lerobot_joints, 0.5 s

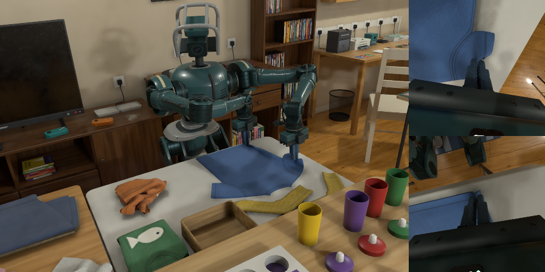R joints 93 -8 -98 110 88 -78 117, 232 117 781, -1 6 -100, -2 100 6, 5. L joints 101 36 -108 94 -85 81 -123, 496 177 803, 3 6 -100, -1 100 6, 3. Torso joints 250. Base. Camera 1433 -692 1496, -81 40 -42, 47 88 -6
{"right_j1.pos": 92.5, "right_j2.pos": -7.8, "right_j3.pos": -98.2, "right_j4.pos": 110.3, "right_j5.pos": 87.9, "right_j6.pos": -77.7, "right_j7.pos": 117.2, "right_grip.pos": 4, "left_j1.pos": 100.8, "left_j2.pos": 36.1, "left_j3.pos": -107.5, "left_j4.pos": 94.1, "left_j5.pos": -85.5, "left_j6.pos": 80.5, "left_j7.pos": -123.2, "left_grip.pos": 3, "t1.pos": 249.8, "forward.pos": 0.0, "left.pos": 0.0, "turn_left.pos": 0.0}

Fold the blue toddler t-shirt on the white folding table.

{"right_j1.pos": 92.0, "right_j2.pos": 0.0, "right_j3.pos": -96.2, "right_j4.pos": 118.5, "right_j5.pos": 83.8, "right_j6.pos": -73.0, "right_j7.pos": 118.5, "right_grip.pos": 6, "left_j1.pos": 105.9, "left_j2.pos": 27.4, "left_j3.pos": -106.5, "left_j4.pos": 93.8, "left_j5.pos": -86.1, "left_j6.pos": 87.6, "left_j7.pos": -115.9, "left_grip.pos": 1, "t1.pos": 249.9, "forward.pos": -0.3, "left.pos": 0.0, "turn_left.pos": 0.0}
